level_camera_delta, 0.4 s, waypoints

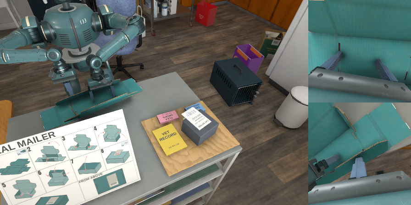R -429 695 737, 20 93 -31, -97 13 -22, 0. L -274 740 754, 7 98 -17, -92 0 -40, 99. Base. Camera 757, 0 72 69, 100 0 0

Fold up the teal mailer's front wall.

R446490543528508495501 L503515503501500501501 B500500500
